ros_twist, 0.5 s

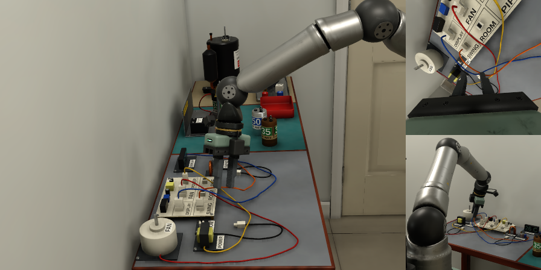R 688 240 95, 13 32 -94, -71 -63 -31, 30. Camera 590 1291 700, 12 -91 -41, -99 -9 -8

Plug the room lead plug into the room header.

twist: {linear: {x: -0.079, y: 0.067, z: -0.023}, angular: {x: -0.80, y: -0.82, z: 0.92}}
gripper: {position: 0.030}
